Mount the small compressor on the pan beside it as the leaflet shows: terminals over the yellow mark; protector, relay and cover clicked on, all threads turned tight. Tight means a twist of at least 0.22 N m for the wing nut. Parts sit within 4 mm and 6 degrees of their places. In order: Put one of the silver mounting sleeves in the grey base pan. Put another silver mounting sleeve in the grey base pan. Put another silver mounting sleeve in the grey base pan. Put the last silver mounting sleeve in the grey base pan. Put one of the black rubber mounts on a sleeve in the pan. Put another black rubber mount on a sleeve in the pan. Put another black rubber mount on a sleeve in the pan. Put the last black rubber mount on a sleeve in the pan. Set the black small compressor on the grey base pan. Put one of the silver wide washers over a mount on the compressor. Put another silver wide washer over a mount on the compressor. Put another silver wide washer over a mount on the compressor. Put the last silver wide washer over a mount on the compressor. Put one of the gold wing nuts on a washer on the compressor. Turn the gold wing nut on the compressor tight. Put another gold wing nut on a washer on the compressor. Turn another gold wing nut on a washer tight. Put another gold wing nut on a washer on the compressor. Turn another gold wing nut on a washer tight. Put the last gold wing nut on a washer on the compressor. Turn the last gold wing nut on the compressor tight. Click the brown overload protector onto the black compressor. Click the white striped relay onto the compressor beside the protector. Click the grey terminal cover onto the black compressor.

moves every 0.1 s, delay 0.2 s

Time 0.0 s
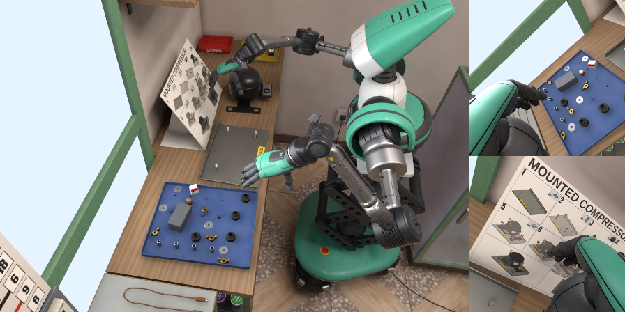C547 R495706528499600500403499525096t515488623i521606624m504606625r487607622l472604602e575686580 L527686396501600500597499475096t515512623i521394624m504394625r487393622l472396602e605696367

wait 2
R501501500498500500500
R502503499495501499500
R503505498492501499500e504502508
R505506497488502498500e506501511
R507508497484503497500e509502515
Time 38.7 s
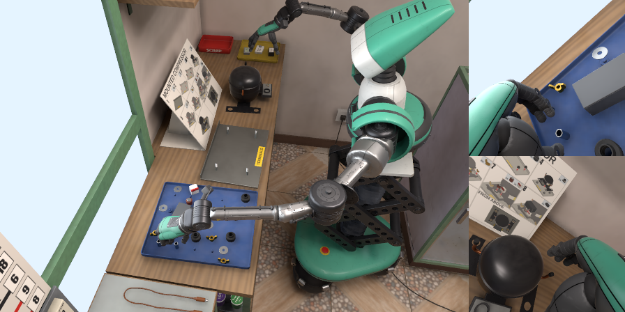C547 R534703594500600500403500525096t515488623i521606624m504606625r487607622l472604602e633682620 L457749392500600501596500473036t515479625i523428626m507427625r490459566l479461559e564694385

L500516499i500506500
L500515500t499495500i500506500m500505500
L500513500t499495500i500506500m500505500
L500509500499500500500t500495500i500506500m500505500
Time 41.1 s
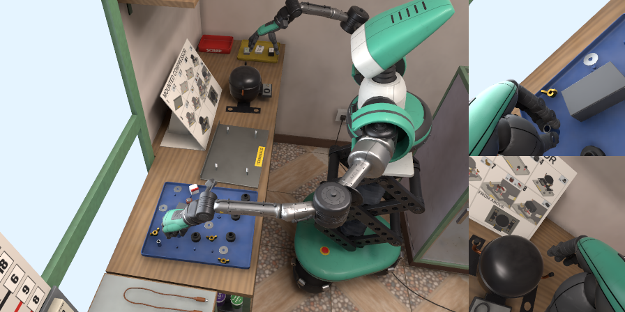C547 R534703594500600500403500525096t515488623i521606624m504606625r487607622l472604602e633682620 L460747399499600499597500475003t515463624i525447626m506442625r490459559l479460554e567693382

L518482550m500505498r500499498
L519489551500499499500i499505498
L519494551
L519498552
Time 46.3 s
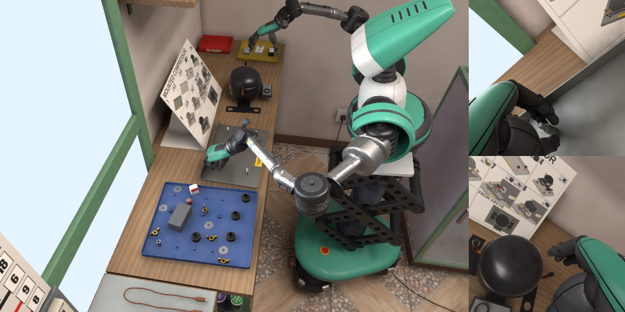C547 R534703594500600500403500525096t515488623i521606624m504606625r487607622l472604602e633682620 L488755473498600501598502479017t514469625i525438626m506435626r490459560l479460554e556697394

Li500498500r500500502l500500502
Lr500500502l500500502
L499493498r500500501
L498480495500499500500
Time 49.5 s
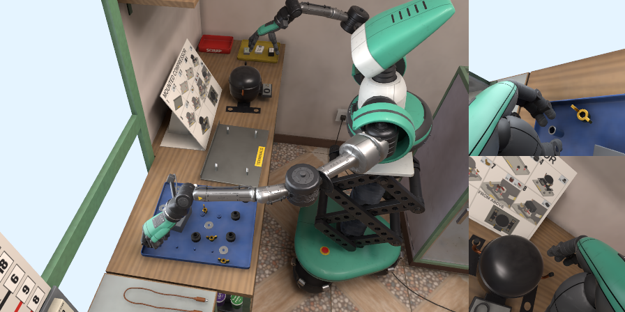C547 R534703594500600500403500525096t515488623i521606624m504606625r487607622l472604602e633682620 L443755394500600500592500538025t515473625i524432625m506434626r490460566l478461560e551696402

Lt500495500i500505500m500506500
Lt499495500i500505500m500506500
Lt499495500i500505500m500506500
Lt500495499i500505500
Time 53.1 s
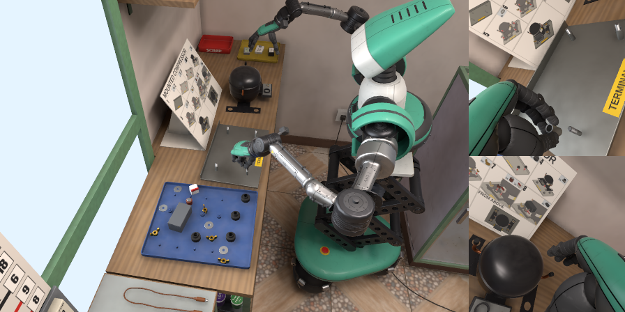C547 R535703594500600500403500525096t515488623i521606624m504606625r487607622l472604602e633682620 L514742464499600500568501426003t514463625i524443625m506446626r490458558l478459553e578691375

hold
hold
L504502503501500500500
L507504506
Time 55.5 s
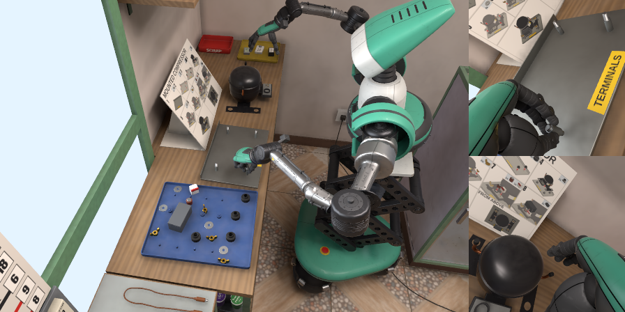C547 R534703594500600500403500525096t515488623i521606624m504606625r487607622l472604602e633682620 L516753466500600502568502426004t515463624i524443625m506446626r490458559l479459554e577692376

L500503500
hold
hold
Lt500497500i499502500m500501500
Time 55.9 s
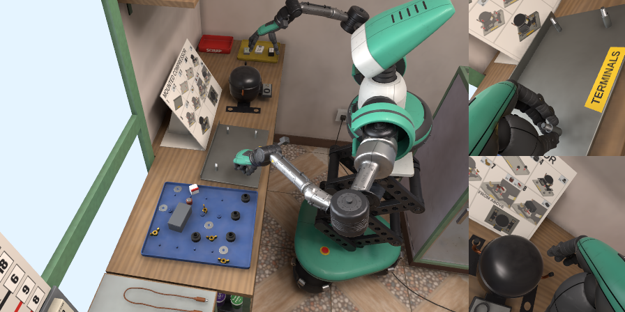C547 R535703594500600500403500525096t515488623i521606624m504606625r487607622l472604602e633682620 L516755466500600502567502426004t515463624i524443625m506446626r490458559l479459554e577693376

Lt500501500i500501500m500501500
Li500499500m500499500
Lt500502500i500498500m500498500
Lt500502500i500497500m500497500
Lt500503500i500497500m500497500
Lt500508500i500492500m500489500r500500502l500500502
Lt500513500i500487500m500484500r500501505l500502503
Lt500517500i500483500m500481500
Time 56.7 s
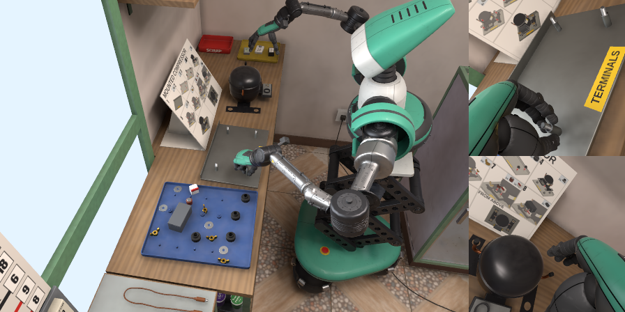C547 R534703594500600500403500525096t515488623i521606624m504606625r487607622l472604602e633682620 L516755466500600502568502426010t515466624i524440625m506443626r490458559l479459554e577693376

Lt500518500i500482500m500482500r500502503l500502503
Lt500512500i500489500r500500502l500500502
Lr500500502
Lr500500502l501500502
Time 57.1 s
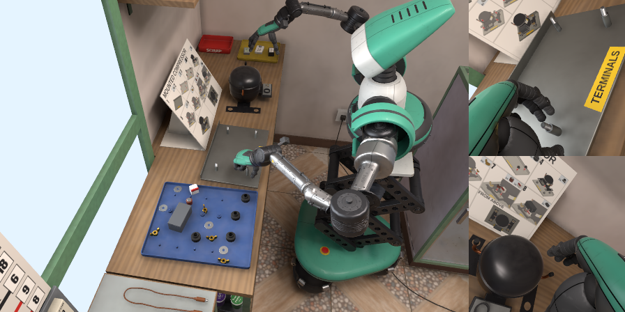C547 R535703594500600500403500525096t515488623i521606624m504606625r487607622l472604602e633682620 L516755466500600502568502426046t515483625i524422626m506423626r490459564l479461557e577693376

hold
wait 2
L500494499
L499483497
L497477487500497500500
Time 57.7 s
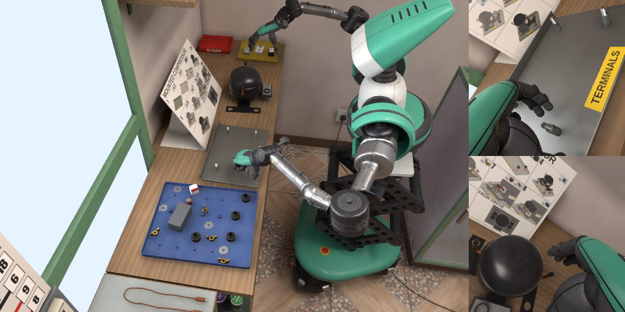C547 R535703594500600500403500525096t515488623i521606624m504606625r487607622l472604602e633682620 L516755466500600502567502426058t515489625i524417626m506417626r490460566l479461560e577693376

L494481473500494500500
L491488460499492500500
L488494453499491500500
L488498451499491499500
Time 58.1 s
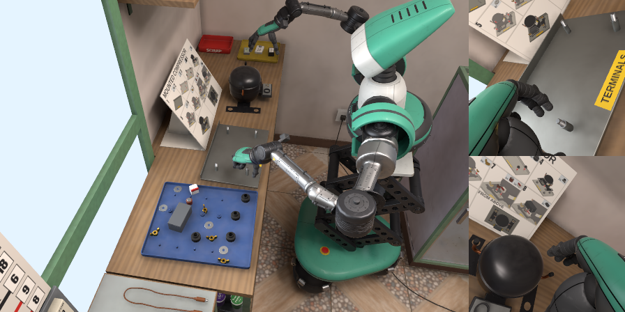C547 R534703594500600500403500525096t515488623i521606624m504606625r487607622l472604602e633682620 L515749463500600502569502428058t515489625i524417626m506417626r490460566l479461560e581691374

L488502451499491499500
L488503451499491500500
L488505451499490500500
L489505455499491500500
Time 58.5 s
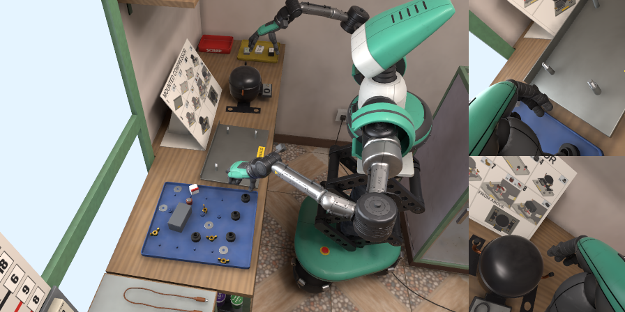C547 R535703594500600500403500525096t515488623i521606624m504606625r487607622l472604602e633682620 L511747445500600501577501437058t515489625i524417626m506417626r490460566l479461560e591688370

L491505462499492500500
L493504473499495500500e508502497
L497502487
hold
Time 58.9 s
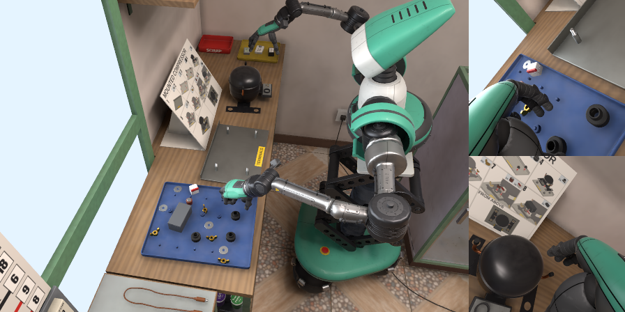C547 R535703594500600500403500525096t515488623i521606624m504606625r487607622l472604602e633682620 L506749425500600500585500448058t515489625i524417626m506417626r490460566l479461560e597686368

hold
hold
L500507499t500497500i499503500m500503500
L500514498t500495500i499505500m500506500
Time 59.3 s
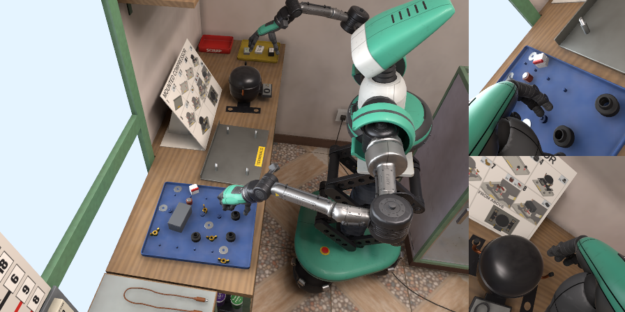C547 R535703594500600500403500525096t515488623i521606624m504606625r487607622l472604602e633682620 L505750421500600500586500450058t515489625i524417626m506417626r490460566l479461560e598687368

L500519498501499501500i500505500
L500519499t500496500i500505500m500506500
L501516499500500500500t500496500i500505500m500506500
L501511500t500496500i500505500m500506500
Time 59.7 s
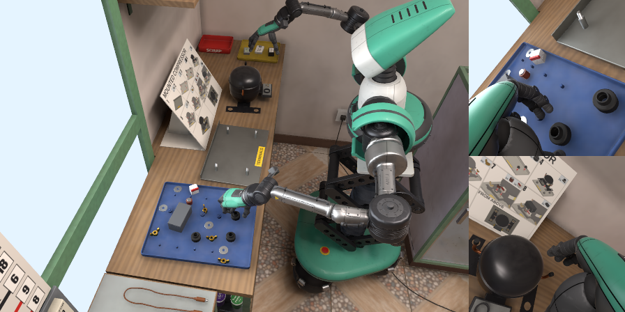C547 R534703594500600500403500525096t515488623i521606624m504606625r487607622l472604602e633682620 L505754421500600500587500450049t515486625i523421626m506422626r490460566l479461560e598687368

L500505500t500496500i500506500m500506500
Lt500496500i500506500m500506500
Lt500495500i500506500m500506500
Lt500495500i500506500m500506500
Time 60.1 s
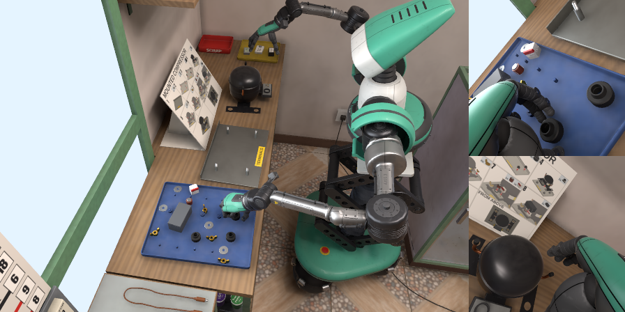C547 R534703594500600500403500525096t515488623i521606624m504606625r487607622l472604602e633682620 L505759421500600500587500450039t515481625i524427626m506429626r490460566l479461560e597687368

Lt500495500i500506500m500507499
Lt500495500i500506500m500507499
Lt500499500i500506500m500501499
Lt500495499i500502499m500502499
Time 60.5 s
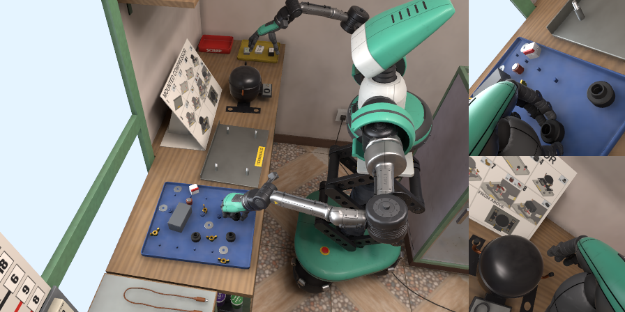C547 R535703594500600500403500525096t515488623i521606624m504606625r487607622l472604602e633682620 L505759421500600500587500450028t515477625i524434626m506435626r490460566l479461560e597687368

Lt501491498i499502499m500503498r500500497l500499498
Lt501492498i499501499m500503499l500500497
Lt500494499r500500497
L500495505t500495499r500500497l500500498
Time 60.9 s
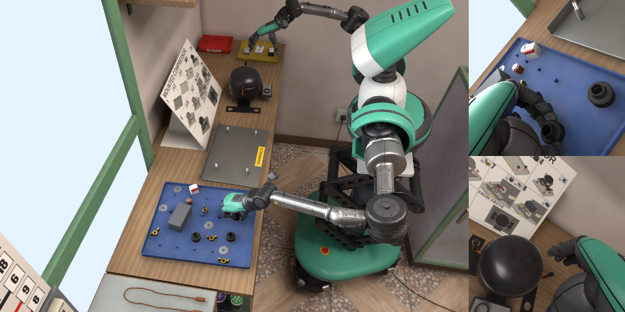C547 R535703594500600500403500525096t515488623i521606624m504606625r487607622l472604602e633682620 L505759421500600500587500450025t515476625i524436626m506436626r490460566l479461559e597687368

L499486514
L497481528r500499498l500499499
L495482543
L495485552500501500500
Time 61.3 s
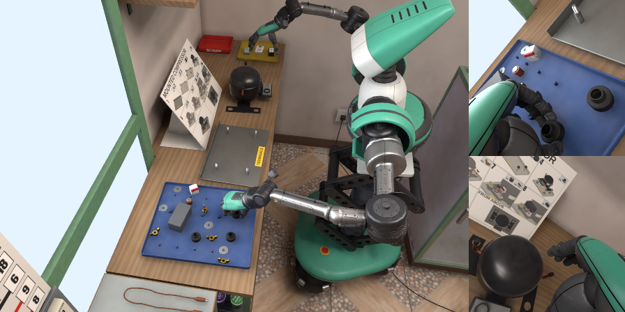C547 R534703594500600500403500525096t515488623i521606624m504606625r487607622l472604602e633682620 L505758422500600500587500450024t515475624i523436626m506436626r490460562l479461556e596687368

L495486556
L494486555500501500500
L495487555
L495487555501501500500i500503499l500499499
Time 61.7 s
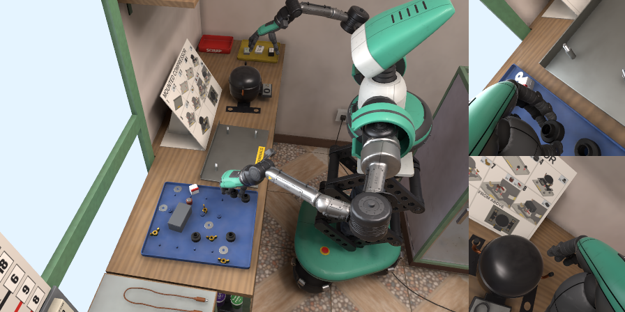C547 R534703594500600500403500525096t515488623i521606624m504606625r487607622l472604602e633682620 L503751441500600500586500450024t515475624i523436626m506436626r490459561l479460556e586689372

L495488555r500500499e461504526
L494490555500501501500e461501529
L494492555500501501500e461500534
L495494556
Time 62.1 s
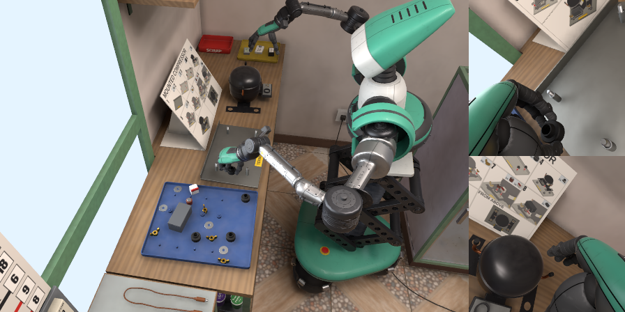C547 R535703594500600500403500525096t515488623i521606624m504606625r487607622l472604602e633682620 L501746463500600500586500449024t515475624i524436625m506437626r490459561l478460555e570692380

L495495556500501500500
L495496556
L495496556
L495497556t500494499
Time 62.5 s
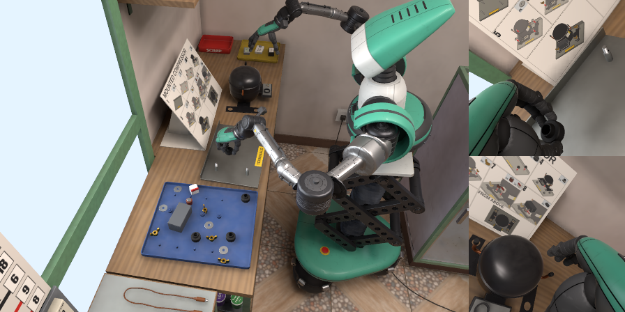C547 R534703594500600500403500525096t515488623i521606624m504606625r487607622l472604602e633682620 L498743486500600500585500448024t515475624i524436625m506437626r490459560l478459555e555693394

L495497556501501501500m500503499r499499499l501500499e478499548
L495500550
L496504540
L498507526
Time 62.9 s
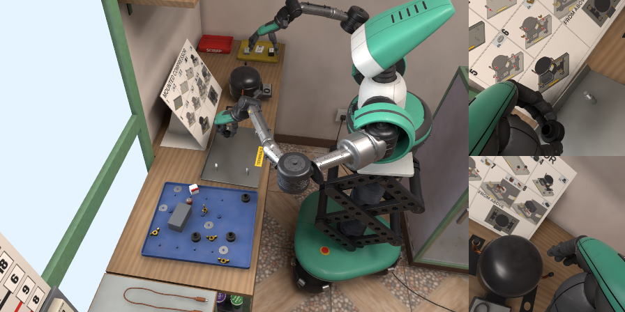C547 R534703594500600500403500525096t515488623i521606624m504606625r487607622l472604602e633682620 L496742508500600500585500447024t515475624i524436625m507437626r490459560l478459554e544694413

hold
L500501502
hold
hold
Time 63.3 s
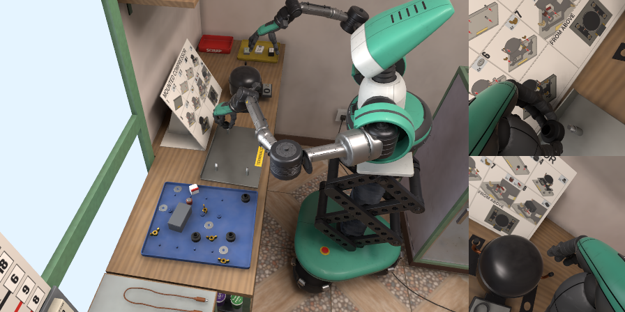C547 R534703594500600500403500525096t515488623i521606624m504606625r487607622l472604602e633682620 L495744520500600500585500447024t515475624i524436625m507437626r490458559l479459554e541695424

L504505509498501498500
L506510517497501496500
L505512516496501495500
L500510507496500494500
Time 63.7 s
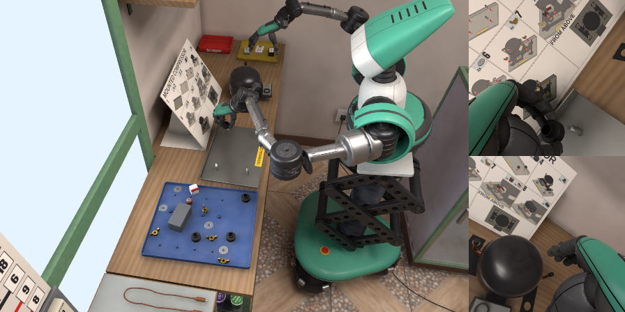C547 R535703594500600500403500525096t515488623i521606624m504606625r487607622l472604602e633682620 L495744521500600500584500447024t515475624i524436625m507437626r490458559l479459554e541695425

L499509501496500495500
L498508500497500496500
L498507499
L498505499
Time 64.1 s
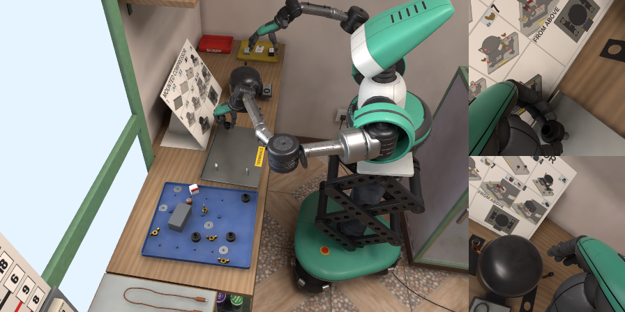C547 R534703594500600500403500525096t515488623i521606624m504606625r487607622l472604602e633682620 L497749525508600494584490446024t515475624i524436625m507437626r490458559l479459554e540696432

L501503500
L503501501
L503501499
L502501497
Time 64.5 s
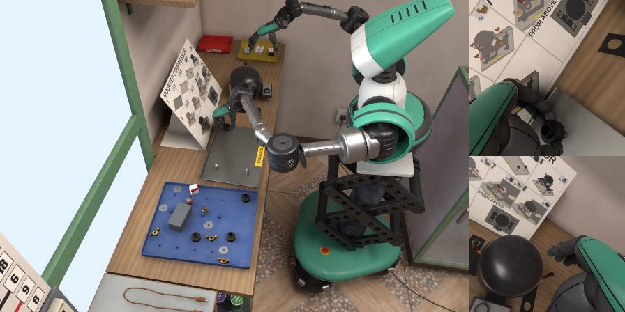C547 R534703594500600500403500525096t515488623i521606624m504606625r487607622l472604602e633682620 L496751525510599493583488446025t515476625i524436625m507436626r490458559l479459554e540697434

L503501497501500501500e500498495
L504500500502500503500e501498494
L503501499504500505500e501500491
L502502498505500507500
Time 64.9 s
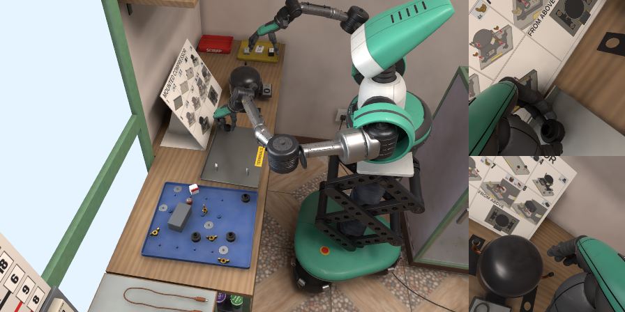C547 R534703594500600500403500525096t515488623i521606624m504606625r487607622l472604602e633682620 L497751524509599493583488446025t515476625i524436625m507436626r490458559l479459554e540697432

L501506499504500506500
L501509501
L501511501501500501500
L500510500
